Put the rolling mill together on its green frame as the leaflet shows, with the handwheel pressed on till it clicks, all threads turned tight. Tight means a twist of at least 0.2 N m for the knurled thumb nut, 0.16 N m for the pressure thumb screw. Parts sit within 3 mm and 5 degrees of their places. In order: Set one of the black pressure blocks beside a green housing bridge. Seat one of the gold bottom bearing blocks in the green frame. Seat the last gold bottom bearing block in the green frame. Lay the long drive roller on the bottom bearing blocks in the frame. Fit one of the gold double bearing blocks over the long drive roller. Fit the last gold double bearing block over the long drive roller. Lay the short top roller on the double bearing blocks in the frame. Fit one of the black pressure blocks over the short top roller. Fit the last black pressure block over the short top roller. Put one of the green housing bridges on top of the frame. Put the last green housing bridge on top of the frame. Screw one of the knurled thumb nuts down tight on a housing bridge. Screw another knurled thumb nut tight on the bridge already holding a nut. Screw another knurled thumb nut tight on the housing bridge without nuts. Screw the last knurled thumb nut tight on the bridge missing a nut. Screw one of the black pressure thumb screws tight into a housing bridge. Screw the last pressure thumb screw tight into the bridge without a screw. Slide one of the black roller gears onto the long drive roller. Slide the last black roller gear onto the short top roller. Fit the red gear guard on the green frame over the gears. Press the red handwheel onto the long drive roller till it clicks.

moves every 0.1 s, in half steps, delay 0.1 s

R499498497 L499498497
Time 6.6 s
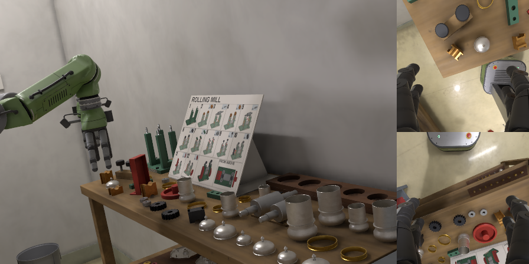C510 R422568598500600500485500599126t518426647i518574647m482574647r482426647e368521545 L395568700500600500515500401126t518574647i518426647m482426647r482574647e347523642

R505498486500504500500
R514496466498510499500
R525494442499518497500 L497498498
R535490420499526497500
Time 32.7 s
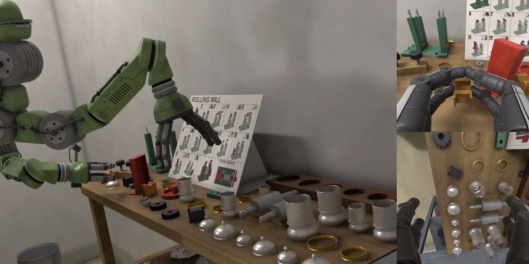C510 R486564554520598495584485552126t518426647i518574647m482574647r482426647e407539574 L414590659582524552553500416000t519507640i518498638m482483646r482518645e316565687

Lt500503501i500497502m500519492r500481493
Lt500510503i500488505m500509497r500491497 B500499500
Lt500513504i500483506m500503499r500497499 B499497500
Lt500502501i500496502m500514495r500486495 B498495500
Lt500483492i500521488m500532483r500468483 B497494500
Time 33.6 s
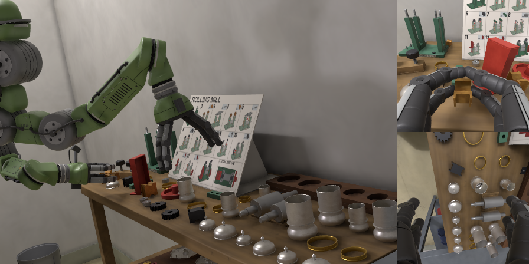C510 R486564550520598495584485552126t518426647i518574647m482574647r482426647e408539570 L415590655582524552553500416000t519507640i518498638m482483645r482518645e316565683

Lt500498498i500505498m500527487r500473487 B496491500
Lt500504501i500496502m500518493r500482493 B496490500
Lt500510504i500487506m500508498r500492498 B496490500
Lt500512505i500483507m500503500r500497500 B497491500
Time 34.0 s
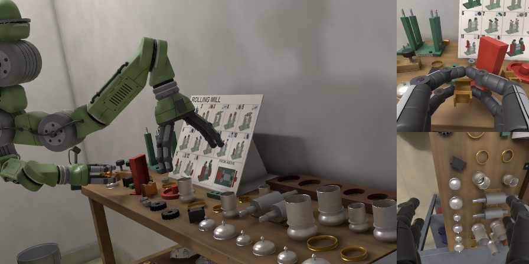C510 R487564546520598495584486552126t518426647i518574647m482574647r482426647e408539566 L415590651582524552554500416000t519510640i518497639m482483646r482518646e317565679

Lt500502501i500497501m500514495r500486495 B497492500
Lt500483492i500522487m500532483r500468483 B497493500
Lt500470482i500540472m500546467r500454468 B498494500
Lt500476486i500532478m500546468 B498495500
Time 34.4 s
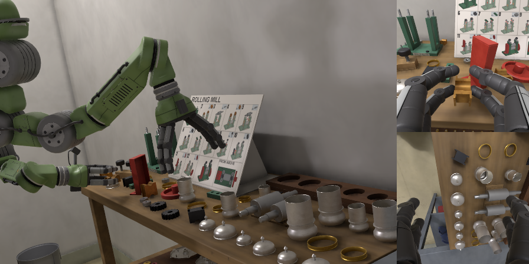C510 R488564542520598495584485552126t518426647i518574647m482574647r482426647e409539562 L416590647582524552554500416004t519512642i518492641m482482646r482518646e318565675

Lt500485491i500520487m500542472r500458473 B498496500
Lt500491495i500512494m500535481r500465481
Lt500497499i500504499m500527488r500473488 B500499500
Lt500504501i500495503m500518493r500482493 B500499500
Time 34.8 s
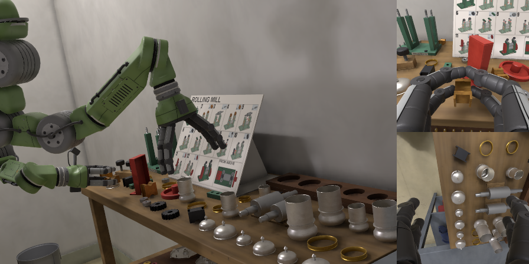C510 R488564540520598495584485552126t518426647i518574647m482574647r482426647e409539561 L416590645582524552554500416000t519508640i518498638m482483645r482518645e318565673

Lt500510504i500487506m500508498r500492498 B499497500
Lt500512504i500483506m500503499r500497499 B498496500
Lt499500500i500499500m500516494r500484494 B498495500
Lt499482491i500524486m500534481r500466482 B498493500
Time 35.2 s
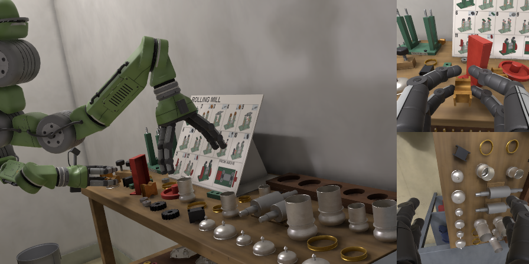C510 R488564540520598495584486552126t518426647i518574647m482574647r482426647e410539559 L416590645582524552553500416014t519517644i518487644m482482646r482519646e318565672

Lt500470482i500539472m500547467r500453468 B497492500
Lt500478487i500530479m500546468r500454469 B497491500
Lt500485492i500519488m500541474r500459474 B497491500
Lt500492496i500511494m500534481r500466481 B496491500
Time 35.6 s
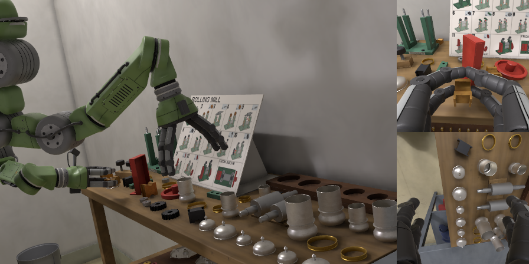C510 R489564536520598495584485552126t518426647i518574647m482574647r482426647e410539556 L417590641582524552553500416000t518508639i518498637m482483645r482517645e319565669

Lt500498499i500503499m500526488r500474488 B496491500
Lt500504502i500495503m500517493r500483493 B496490500
Lt500511504i500486506m500507498r500493498 B497491501
Lt500512504i500483506m500503499r500497499 B497492500
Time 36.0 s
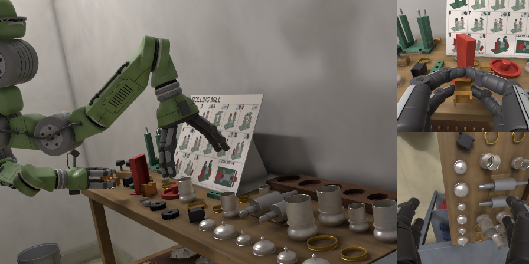C510 R489564532520598495584485552126t518426647i518574647m482574647r482426647e411539552 L418590637582524552554500416000t518510641i518496639m482482646r482518646e320565664

Lt501500500i500499500m500516494r500484494 B497493500
Lt500481491i500524487m500534482r500466482 B497493500
Lt500469483i500540473m500546468r500453469 B498495500
Lt500477487i500531479r500454469 B499496500
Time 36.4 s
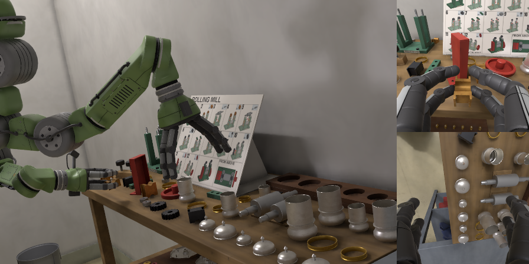C510 R490564528520598495584485552126t518426647i518574647m482574647r482426647e412539548 L418590633582524552554500416003t519511641i518493640m482482646r482518646e320565661

Lt500486492i500520488m500542474r500459474
Lt500492496i500512494m500534482r500466482
Lt500498499i500504499m500526488r500474489 B499499500
Lt500505502i500495503m500517494r500483494 B499497500
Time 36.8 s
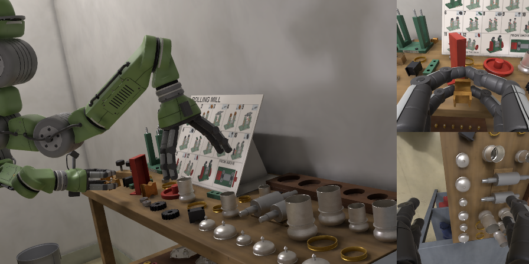C510 R490564527520598495584485552126t518426647i518574647m482574647r482426647e412539547 L419590632582524552554500416000t519508640i518498638m482483646r482517645e320565660

Lt500511504i500486506m500507498r500493498 B498496500
Lt500512504i500483506m500503499r500497499 B498495500
Lt500498499i500501499m500518493r500483493 B497493500
Lt500480490i500526484m500536480r500465480 B497492500
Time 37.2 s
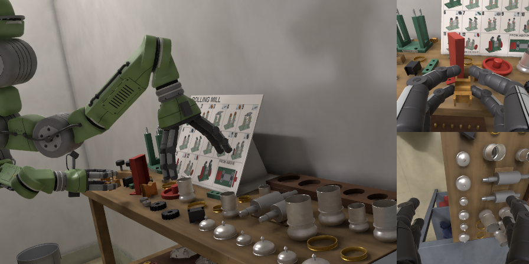C510 R491564526520598495584485552126t518426647i518574647m482574647r482426647e412539546 L419590631582524552554500416016t519518644i518486644m482481646r482519646e320565658

Lt500470483i500540472m500547468r500454468 B497491500
Lt500479487i500529479 B497491500
Lt500486492i500519488m500541474r500459475 B496490500
Lt500492496i500511495m500533482r500467483 B496491500
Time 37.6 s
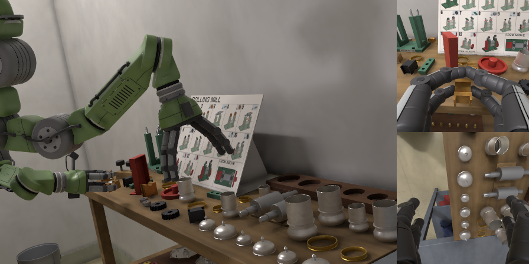C510 R491564522520598495584485552126t518426647i518574647m482574647r482426647e413539542 L420590627582524552554500416000t519508640i518498637m482483646r482518645e321565654

Lt500498499i500502500m500525489r500475489 B496491500
Lt500505502i500494503m500516494r500484494 B497491500
Lt500511504i500485506m500506498r500494498 B497491500
Lt500512504i500483506m500503499r500497499 B497493500
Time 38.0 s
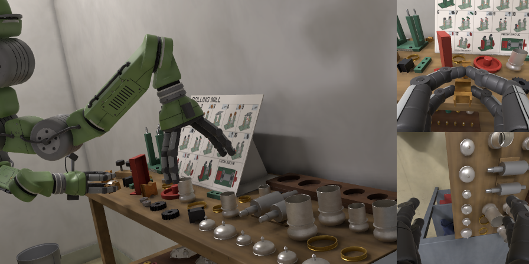C510 R492564517520598495584485552126t518426647i518574647m482574647r482426647e413539537 L420590622582524552554500416000t519510641i518496639m482483646r482518646e322565650

Lt500498499i500502499m500517493r500482493 B497494500
Lt500479490i500527485m500535480r500464481 B498495500
Lt500469482i500540472m500546467r500453468 B499496500
Lt500479488i500529480m500546469r500455469
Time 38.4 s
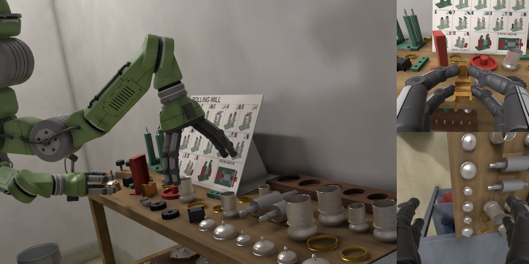C510 R492564514520598495584485552126t518426647i518574647m482574647r482426647e414539535 L421590619582524552554500416000t519510641i518494640m482482646r482518646e322565647

Lt500486493i500519489m500540476r500460476
Lt500493496i500510495m500533483r500468483 B499499500
Lt500499499i500502499m500524489r500476489 B499497500
Lt500506502i500494503m500515495r500485495 B498496500
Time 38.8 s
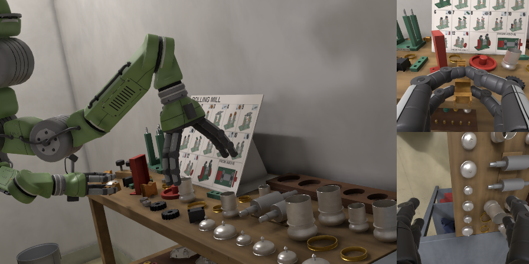C510 R493564514520598495584486552126t518426647i518574647m482574647r482426647e414539534 L421590619582524552554500416000t519508640i518497639m482483645r482517645e322565646

Lt500512505i500484507m500505499r500495499 B498494500
Lt500512504i500484506m500503499r500497499 B497493500
Lt500496499i500505498m500520492r500480492 B497492500
Lt500477489i500529482m500537479r500463479 B497491500
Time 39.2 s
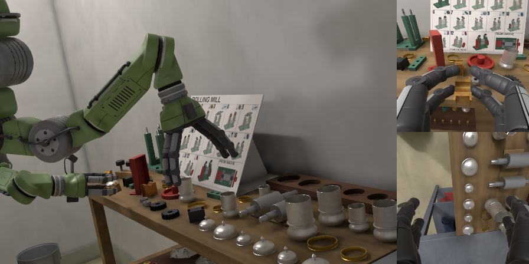C510 R493564511520598495584485552126t518426647i518574647m482574647r482426647e414539531 L421590616582524552554500416018t519519645i518485644m482481646r482519646e323565644

Lt500469482i500540472m500546468r500454468 B497491500
Lt500480487i500527480 B496491500
Lt499487492i500518489m500540475r500460476 B496491500
Lt499493496i500510495m500533483r500468483 B496490500
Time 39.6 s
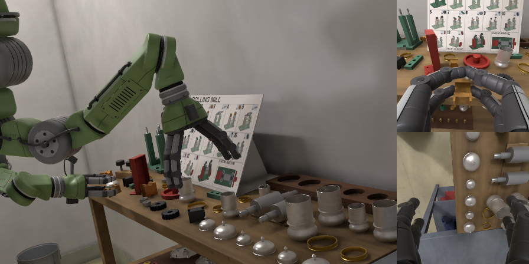C510 R494564507520598495584486552126t518426647i518574647m482574647r482426647e415539527 L422590612582524552554500416000t519508640i518498637m482483645r482517645e324565640

Lt500499499i500501500m500524489r500476489 B497491500
Lt500506502i500493504m500515495r500485495 B497492500
Lt500512505i500484507m500505499r500495499 B497493500
Lt500512504i500483506m500503499r500497499 B498494500
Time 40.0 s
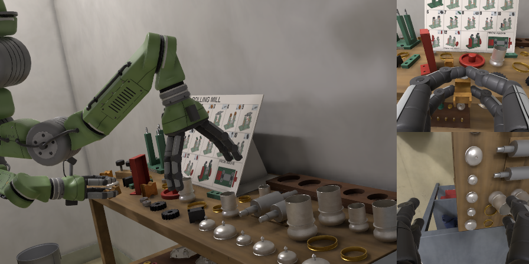C510 R494564503520598495584485552126t518426647i518574647m482574647r482426647e416539523 L423590608582524552554500416000t518510641i518496639m482482646r482518646e324565636

Lt500496499i500504498m500520492r500481492 B498495500
Lt500477489i500529483m500537479r500463479
Lt500469482i500540472m500547467r500454468 B499498500
Lt500480488i500527481m500546468
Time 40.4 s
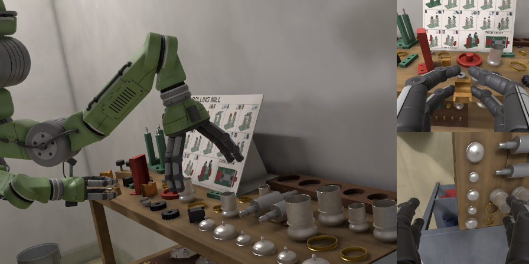C510 R495564501520598495584485552126t518426647i518574647m482574647r482426647e416539521 L423590606582524552554500416000t518509641i518495639m482483646r482518646e325565634

Lt500488493i500517490m500539476r500462477 B499498500
Lt500494497i500508496m500531484r500469484 B499496500
Lt500501500i500500501m500522490r500478491 B498494500
Lt500507503i500491505m500513496r500487496 B497493500
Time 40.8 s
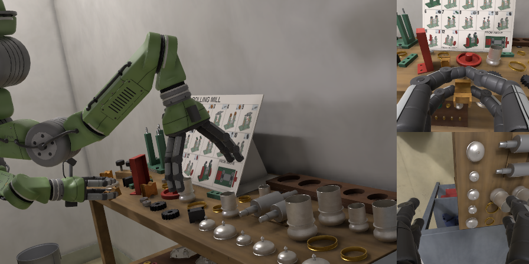C510 R495564500520598495584486552126t518426647i518574647m482574647r482426647e416539520 L423590605582524552554500416000t518508640i518498638m482483646r482518645e325565633

Lt500513504i500482507m500503499r500497499 B497492500
Lt500510504i500485506r500497499 B497491500
Lt500492497i500511495m500524490r500477490 B496491500
Lt500474487i500534479m500540476r500460476 B496491500
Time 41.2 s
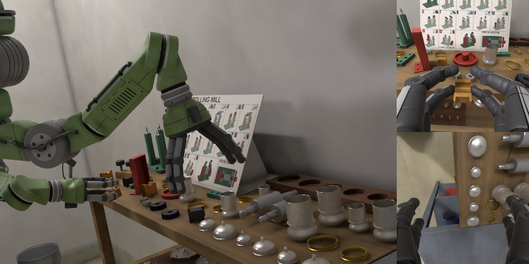C510 R496564496520598495584485552126t518426647i518574647m482574647r482426647e417539516 L424590601582524552554500416020t518520644i518484645m482481646r482519646e326565629

Lt500470483i500539472m500546468r500454468 B497492501
Lt500481489i500525482r500454469 B498493501
Lt500488493i500516490m500538477r500461477 B498494500
Lt500494497i500508496m500531484r500469485
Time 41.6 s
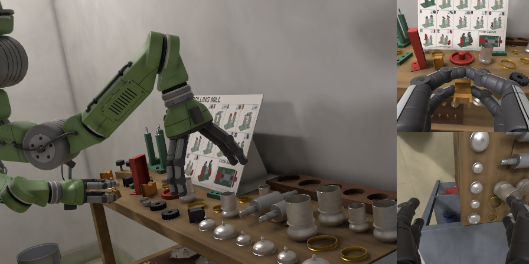C510 R496564493520598495584485552126t518426647i518574647m482574647r482426647e418539513 L424590598582524552554500416000t518507640i518498638m482483646r482517645e326565625

Lt500501500i500500501m500522491r500478491 B499498500
Lt500507502i500491504m500513495r500487495
Lt500514504i500482507m500503499r500497499
Lt500508503i500489505m500507498r500493498
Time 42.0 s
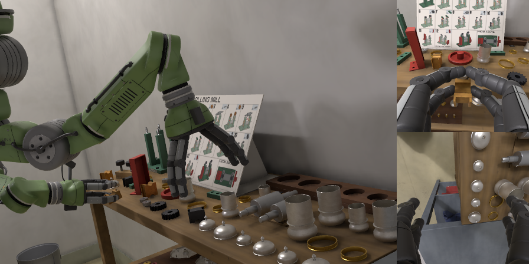C510 R497564491520598495584485552126t518426647i518574647m482574647r482426647e418539512 L425590596582524552554500416000t518510641i518495640m482482646r482518646e326565624

Lt500489496i500514493m500527487r500473488
Lt500472486i500536476m500543473r500457474
Lt500472484i500537474m500546468r500454469
Lt500483490i500523484m500544470r500456471
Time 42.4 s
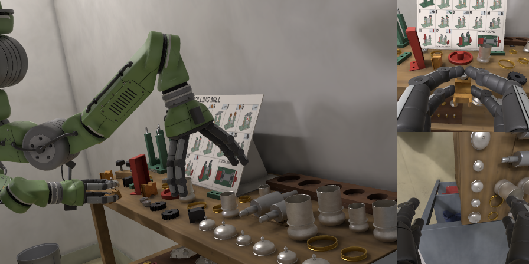C510 R497564491520598495584485552126t518426647i518574647m482574647r482426647e418539512 L425590597582524552554500416000t518508640i518497638m482483646r482518646e326565624

Lt500489494i500515492m500537479r500463479
Lt500496497i500507497m500529485r500471486
Lt500502500i500498501m500521491r500480491
Lt500509503i500489505m500511496r500489496
Lt500513504i500482507m500503499r500497499
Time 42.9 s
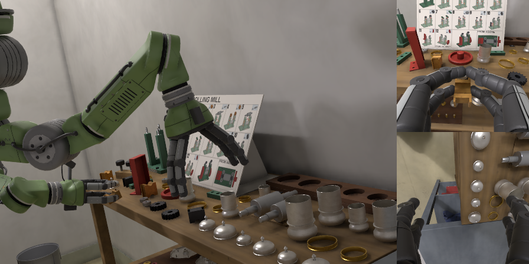C510 R497564491520598495584485552126t518426647i518574647m482574647r482426647e418539512 L425590597582524552554500416000t518510641i518496639m482483646r482518646e326565624

Lt500506503i500491504m500509497r500490497
Lt500487494i500517491m500529486r500471486
Lt500471485i500537475m500544472r500456472
Lt500473485i500535475m500546468r500454469
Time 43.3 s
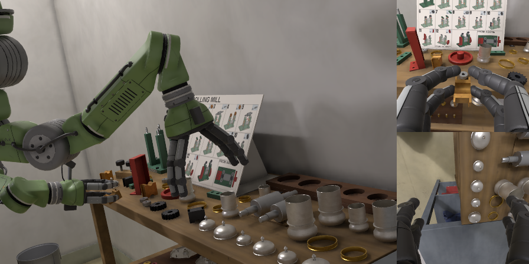C510 R497564491520598495584485552126t518426647i518574647m482574647r482426647e418539512 L425590597582524552554500416000t518510641i518495639m482482646r482518646e326565624

Lt500484491i500522485m500544471r500457472
Lt500490494i500514492m500537479r500464479
Lt500497498i500506498m500529486r500472487
Lt500503501i500498502m500520492r500481492
Lt500509504i500489506m500510497r500490497
Lt500513505i500483507m500503499r500497499
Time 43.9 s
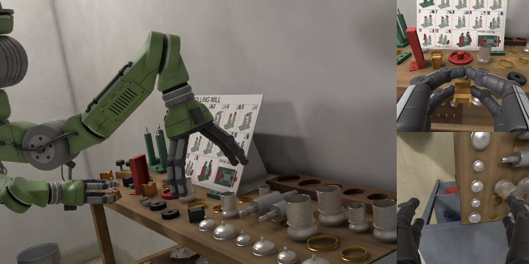C510 R497564491520598495584485552126t518426647i518574647m482574647r482426647e418539512 L425590597582524552554500416000t518509641i518497639m482482646r482518646e326565624

Lt500505502i500492503m500510497r500491497
Lt500486494i500517490m500529486r500471486
L497486501t500471484i500537475m500544471r500456472
L497468501t500474484i500535475m500546467r500454468
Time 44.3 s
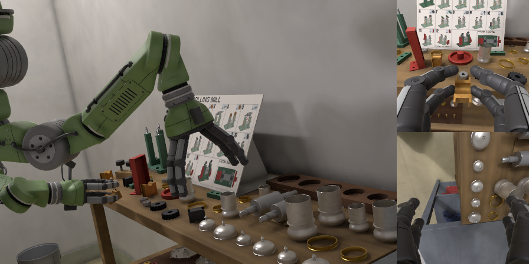C510 R497564491520598495584485552126t518426647i518574647m482574647r482426647e418539512 L425590597582524552554500416009t518514643i518490642m482482646r482518646e326565624

L498446499t500483489i500523484m500544470r500456470
L498428499t500489494i500515492m500537479r500463479
L501418503498498499500t500496498i500506498m500529486r500471486
L503412509494498498500t500502501i500498502m500521492r500479492
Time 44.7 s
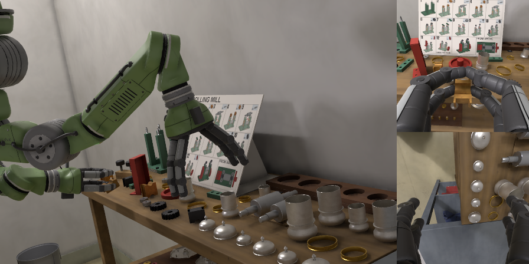C510 R497564491520598495584485552126t518426647i518574647m482574647r482426647e418539512 L425580596582525552554500416000t518508640i518498638m482483645r482517646e326564625

L508414517487494498500t500509503i500489505m500511496r500489496
L512424525482490498500t500513504i500482507m500503499r500497499
L520438538473486496500t500507502i500489504m500508497r500493497
L527450550463482494500t500488495i500515492m500527487r500473487
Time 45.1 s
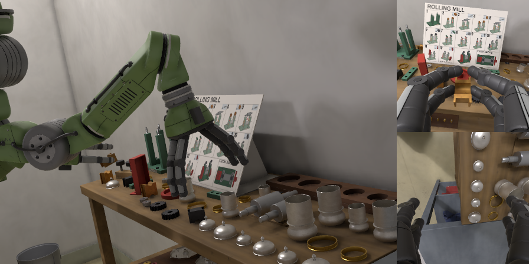C510 R496564491520598495584485552126t518426647i518574647m482574647r482426647e418539512 L427562600580529553557492418012t518516643i518488643m482482646r482519646e325562621

L533464559458476491500t500472485i500537476m500543473r500457473
L536478561457472492500t500472484i500537474m500546468r500454469
L536488561457472492500t500483490i500523484m500544470r500456471
L535494562456470490500t500489494i500515492m500538478r500463479
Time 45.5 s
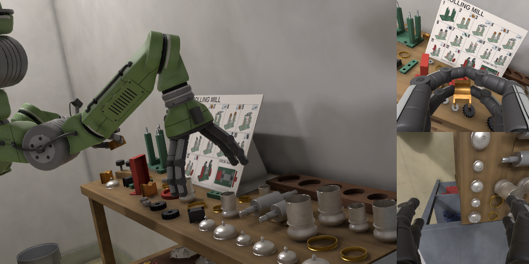C510 R496564491520598495584485552126t518426647i518574647m482574647r482426647e418539512 L434555612572542555569468435000t518508640i518498637m482483646r482517645e328562611

L533498561456468490500t500496498i500506497m500530485r500471486
L532498560459466489500t500502501i500498502m500521492r500480492
L530498559459466489500t500509503i500489505m500512496r500490497
L528498558460466487500t500513504i500482507m500503499r500498499
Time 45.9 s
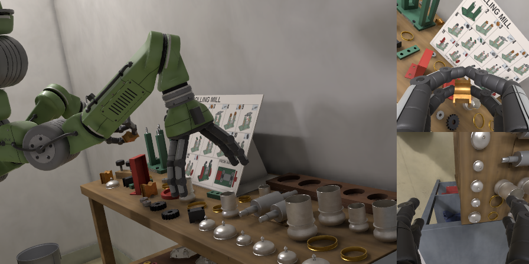C510 R497564491520598495584485552126t518426647i518574647m482574647r482426647e418539512 L441554625563554556577446466000t518509641i518497639m482482646r482517646e338562604

L527496557460466487500t500507503i500490504m500508497r500493498
L525496556463464487500t500488495i500515492m500528487r500473487
L523496555463464487500t500472486i500537477m500543473r500458474
L523498552463464487500t500472484i500536474m500547468r500455469
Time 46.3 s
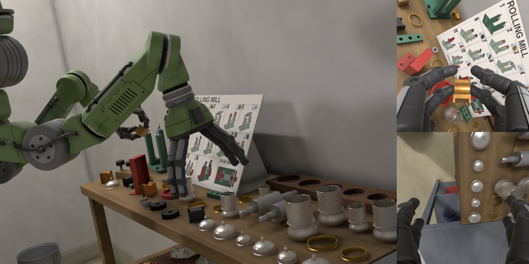C510 R497564491520598495584485552126t518426647i518574647m482574647r482426647e418539512 L448554638554565553576435503012t518516643i518488643m482481646r482517646e352559603

L520496552464464485500t500483490i500523484m500545470r500457471
L520496552464464485500t500489494i500515491m500538478r500464479
L518496551464462485500t500496497i500507497m500531485r500472486
L517496550467462485500t500502501i500498502m500522491r500481492
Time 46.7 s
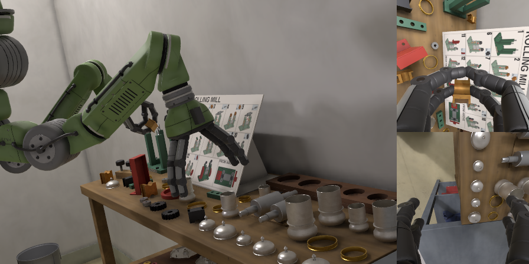C510 R497564491520598495584485552126t518426647i518574647m482574647r482426647e418539512 L453555649547574547563434541000t518508640i518498638m482482646r482516645e363554607

L515496549468462483500t500508503i500489505m500512496r500490497
L516496547468462483500t500513505i500482507m500504499r500498500
L515496546467462485500t500507503i500489504m500508497r500493498
L512496547468462483500t500488495i500515492m500528487r500474487
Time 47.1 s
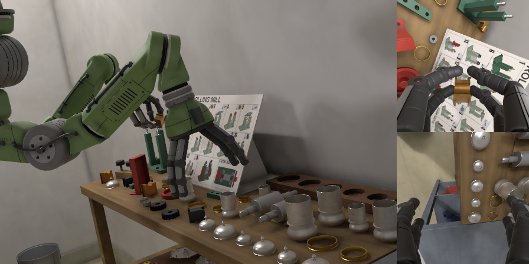C510 R497564491520598495584485552126t518426647i518574647m482574647r482426647e418539512 L457555660543580541539442572012t518516644i518489643m482481647r482518646e371549613

L510498546468460483500t500472485i500537476m500544472r500458473
L510498546470460484500t500472483i500537474m500547467r500455468
L508496544470460484500t500483489i500523484m500545470r500457471
L507496543469460481500t500489494i500515492m500538478r500464479
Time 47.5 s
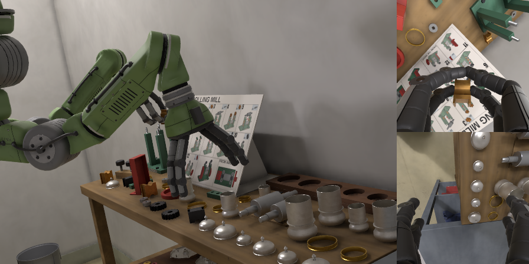C510 R497564491520598495584485552126t518426647i518574647m482574647r482426647e418539512 L460555669542585533509460591000t518508640i518498638m482482646r482517645e376543619

L508496542469462481500t500496498i500506497m500530485r500471486
L506496541470462484500t500502501i500498502m500521491r500480492
L505496539470460484500t500508503i500489505m500512496r500490497
L505498539471458483500t500513504i500482507m500503499r500498499e507488529
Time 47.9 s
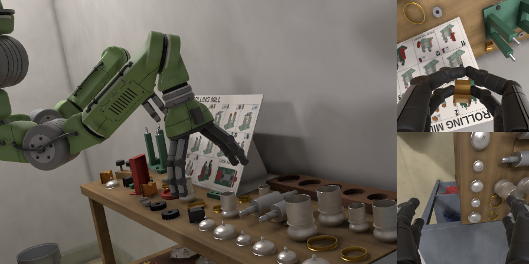C510 R497564491520598495584485552126t518426647i518574647m482574647r482426647e418539512 L463555678543587525478483596000t518509641i518497639m482482646r482517646e379538626

L502498540471460483500t500507503i500489505m500508498r500493498e507490529
L501496537471460483500t500488495i500515492m500527487r500473487e504490527
L500496536471460483500t500472485i500537476m500543473r500457473
L499498538471460483500t500473484i500537473m500546468r500454468
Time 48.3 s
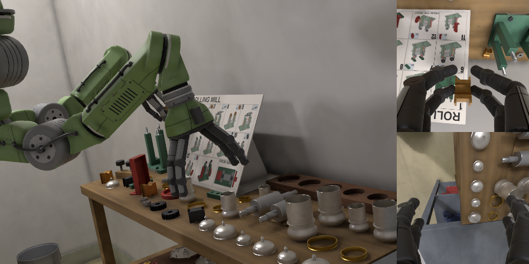C510 R497564492520598495584485552126t518426647i518574647m482574647r482426647e418539512 L464555687547586519449509585012t518515643i518488643m482482646r482518646e380535632

L500500536471460483500t500483490i500523484m500544470r500456470
L498498535472460481500t500489494i500515491m500537478r500462478
L496498534472460481500t500496497i500507497m500529485r500470485
L495496533471460483500t500502500i500498501m500520491r500479491
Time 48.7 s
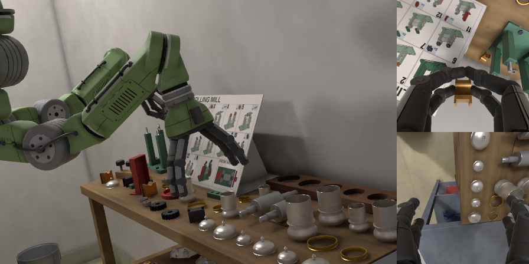C510 R497564492520598495584485552126t518426647i518574647m482574647r482426647e418539512 L465555695552584515429533562000t518508640i518498638m482483646r482518646e380533637

L495498533471460483500t500509503i500489505m500511496r500489496
L493498532472460481500t500513505i500482507m500503499r500497499
L493498532470462480500t500507504i500489505m500507498r500492498
L491498530470462480500t500488495i500515492m500526487r500472487
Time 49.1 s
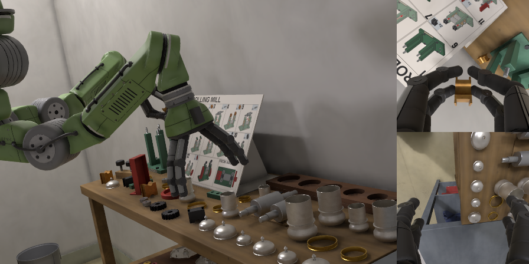C510 R497564492520598495584485552126t518426647i518574647m482574647r482426647e418539512 L464555702559580514421554529012t518516643i518488643m482482646r482519646e378532641

L490498529470460480500t500472485i500537476m500542473r500456473
L489500527470460480500t500472484i500537474m500545469r500453468
L489498527470462480500t500483490i500523485m500543471r500455470
L489498527471464478500t500489494i500514492m500536479r500462478
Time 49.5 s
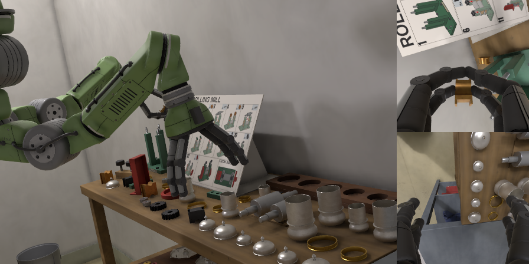C510 R497564492520598495584485552126t518426647i518574647m482574647r482426647e418539512 L463555709566574514427567491000t518508640i518498637m482484645r482518646e375532643

L486498527471462478500t500496497i500506497m500528486r500470485
L486500524470462477500t500502500i500498501m500519492r500478491
L486498524470464477500t500508503i500489505m500510497r500488496
L484498523471464475500t500513505i500482508m500502500r500496499
